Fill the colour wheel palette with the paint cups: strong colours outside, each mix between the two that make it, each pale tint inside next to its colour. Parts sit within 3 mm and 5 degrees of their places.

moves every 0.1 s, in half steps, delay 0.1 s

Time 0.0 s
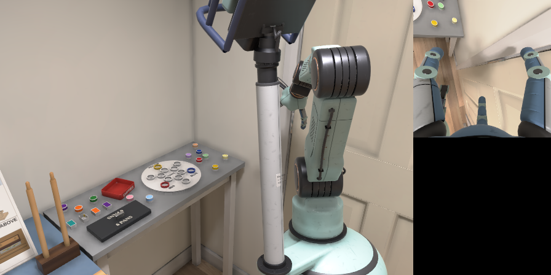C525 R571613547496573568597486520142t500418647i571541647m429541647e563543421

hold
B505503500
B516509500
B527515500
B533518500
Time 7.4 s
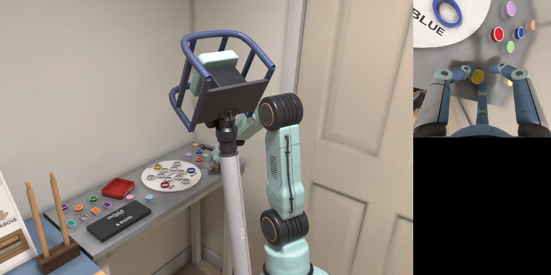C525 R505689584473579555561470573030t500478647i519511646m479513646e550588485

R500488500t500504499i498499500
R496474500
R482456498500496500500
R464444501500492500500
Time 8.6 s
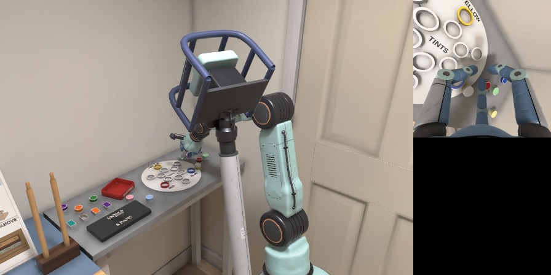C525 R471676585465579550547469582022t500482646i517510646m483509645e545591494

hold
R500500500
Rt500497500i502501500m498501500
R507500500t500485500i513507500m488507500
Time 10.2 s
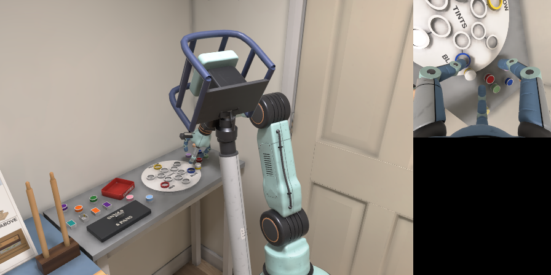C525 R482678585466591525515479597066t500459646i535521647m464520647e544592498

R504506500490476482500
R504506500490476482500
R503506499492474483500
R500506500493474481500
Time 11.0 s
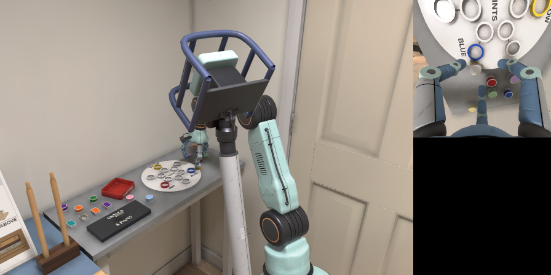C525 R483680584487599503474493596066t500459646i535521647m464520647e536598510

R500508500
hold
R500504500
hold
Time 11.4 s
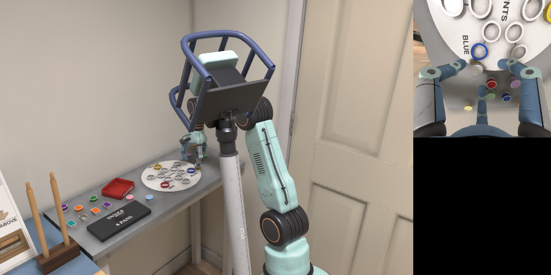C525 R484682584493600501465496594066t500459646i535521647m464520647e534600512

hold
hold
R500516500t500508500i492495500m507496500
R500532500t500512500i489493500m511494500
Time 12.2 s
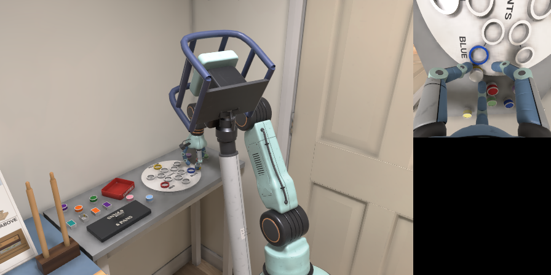C525 R483688584493600501466496594038t500473646i523513647m476514647e533601513

Rt500499500i496498500m500499500
Rt500503499i497499499m504496498
Rt500504498i497499498
Rt500505498i498499498m505496498
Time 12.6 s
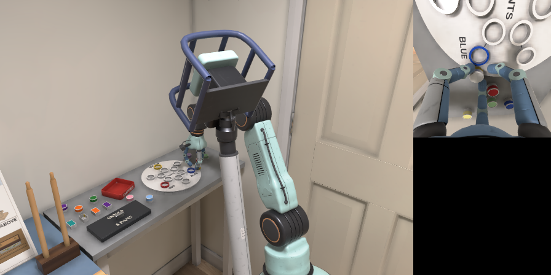C525 R483688584493600501466496594029t500476647i517510647m479513647e533601513

hold
R500498500t500504499
R500488500m504495498
R502474501
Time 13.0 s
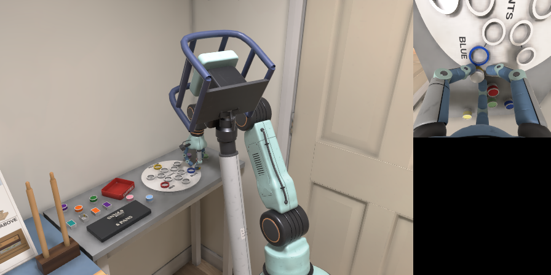C525 R483688584493600501466496594025t500478646i515509645m481513647e533601513

R511456505
R521446508501502503500
R527460510503508511500
R528482508505514522500
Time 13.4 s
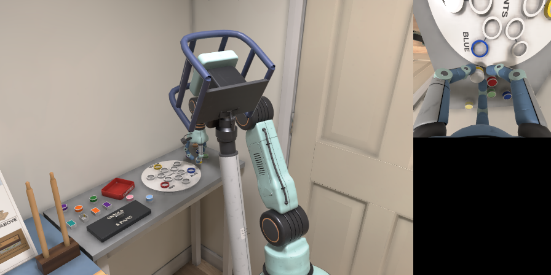C525 R486680585492600502466496594025t500478647i515509645m481513647e535599511

R528492508507516528500
R528494508507518530500
R528494508508518529500
R527494505509518527500
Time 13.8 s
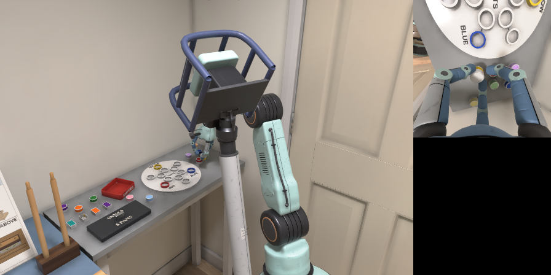C525 R491677587474596508479487597025t500478647i515509645m481513647e541595505

R526498504511518528500
R523504505512518526500
R520510505512516526500
R518514504514516527500
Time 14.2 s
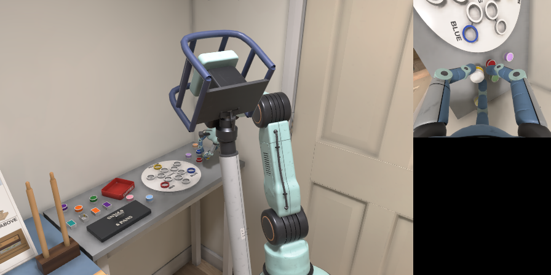C525 R495676588458589518494477597025t500478647i515509645m481513647e546591497

R520514503515518526500m503494498
R519514500516518524500
R516514501516518524500
R515514502518518525500
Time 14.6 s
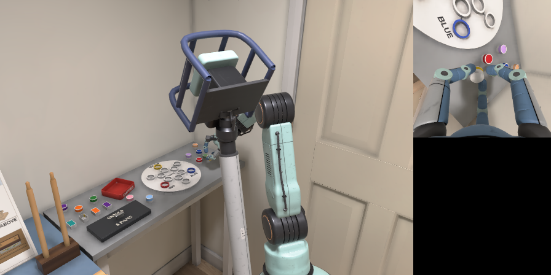C525 R500679589444575535514467593026t500478647i515509645m480512647e547590492

R512514500518518525500
R507514497519518523500
R505514496520518522500
R505514496521518523500
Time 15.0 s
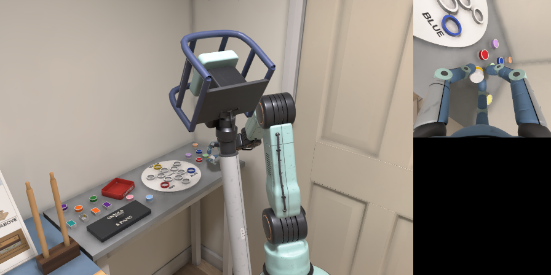C525 R502682590438559552533460585026t500478647i515509645m480512647e547589490

R504518498521518523500
R504520500521518520500
R504518500514512511500
R504512500
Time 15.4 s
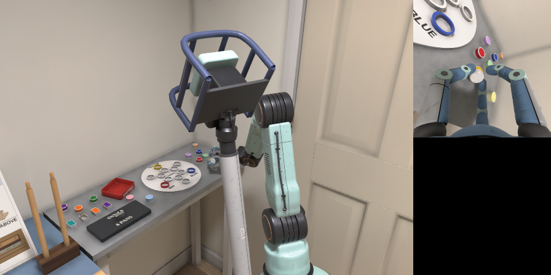C525 R503685589438540568551455573026t500478647i515509645m480512647e547591495

R502508501
hold
R500502500
hold
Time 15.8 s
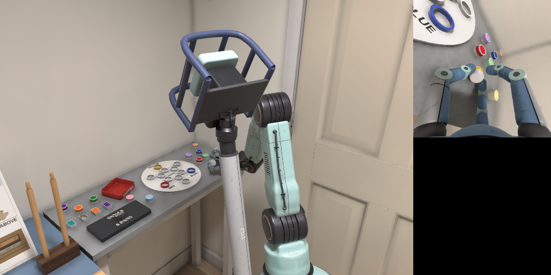C525 R504687590439537570553453571026t500478647i515509645m480512647e546591498

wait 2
Rt500502499m502497499
R500502500t500499500m501500500
Rt500498500i502501500m498501500
R500500500t500496500i504502500m496502500
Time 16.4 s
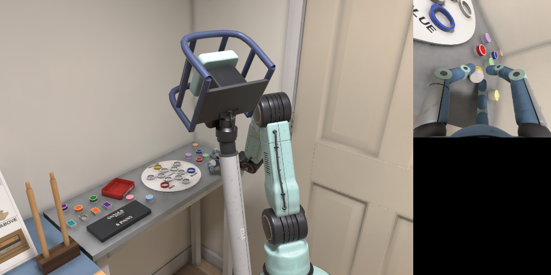C525 R504688590439537570553453571027t500476647i515509645m480513647e546592498

Rt500490500i511506501m490505500
Rt500483500i518510502m485508500
Rt500487500i516509502m489506500
R499498502
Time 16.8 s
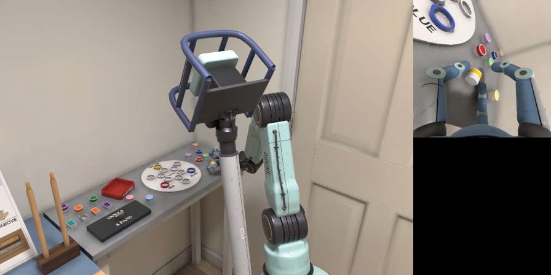C525 R504688590439537570553454571054t500463647i528516646m469519647e546592498

R500496500i505503500
R500492500
R500484500
R498478499497500498500
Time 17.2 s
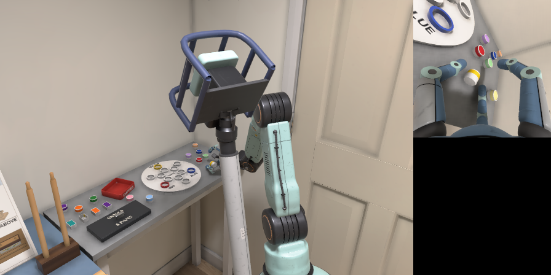C525 R504687590439537570553454571065t500459647i535520646m465521647e546591497

R496478500484500488500
R494478501471498478500
R499480502467498473500
R501488503472500473500
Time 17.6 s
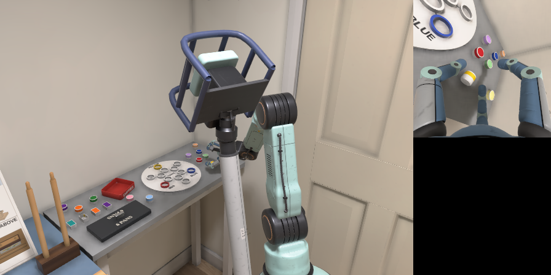C525 R503683589442550564548458577065t500459647i535520646m465521647e548589489

R500494504474502477500
R497496505476500478500
R498498503474500477500
R498500503471500475500
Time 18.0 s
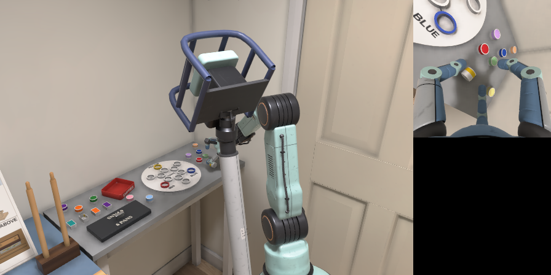C525 R503681590454573551540466585065t500459647i535520646m465521647e549589486

R499502502469502474500
R501506503467502470500
R498506503461500464500
R499510506456500461500
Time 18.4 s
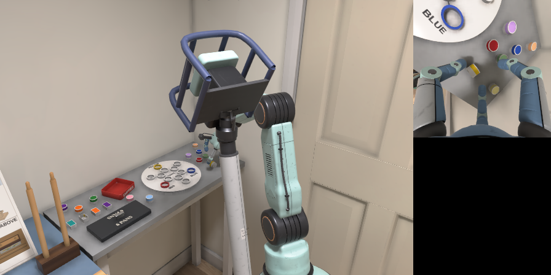C525 R503681590469588535536477591065t500459647i535520646m465521647e547590493

R499512506454502460500
R500510504463502465500
R499506502480500483500
hold
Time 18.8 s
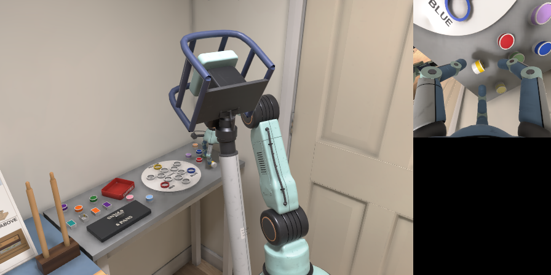C525 R503684591497600503532498595065t500459647i535520646m465521647e539597510

R501500498500500500500
hold
hold
R498520503500504500500t500511500i491495501m510494500
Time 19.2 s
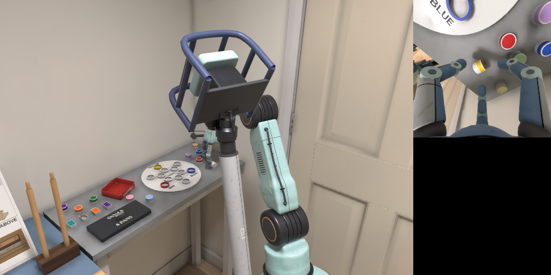C525 R503684590498600502532498595065t500459647i535520646m465521647e538598512

R496536507500508500500t500512500i490494501m511493500
R496536507500506500500t500513500i490494500m511493500
R498526503t500513499i488493499m512493499
Rt500505499i496498499m503498499
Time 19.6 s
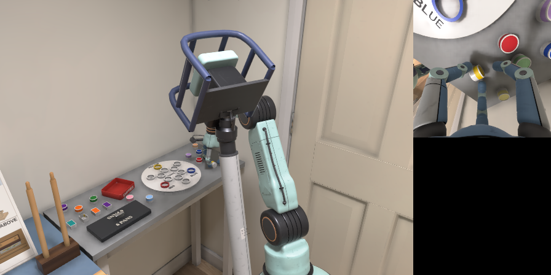C525 R503690591498600502536498593040t500473647i525515647m476514647e537600514

Rt500504499i494497498m505497498
R500500500m504497498
Rt500503499i496498499
hold
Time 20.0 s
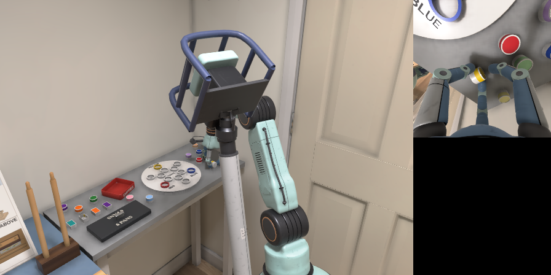C525 R502691591498600503536498593030t500477646i519511645m480512646e537600515

hold
Rt500503499
R500498500
R500486500
R500470500
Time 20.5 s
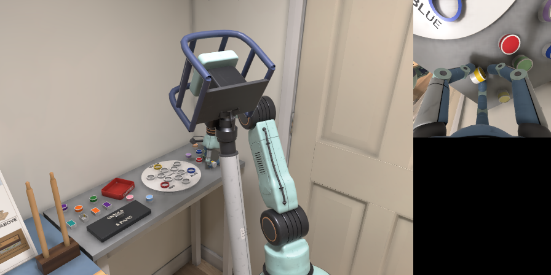C525 R502691591498600503536498593028t500477646i517510645m480512646e537600515

R501452503
R503442507502502501500
R505460508511500509500m502496499
R505488503522500518500
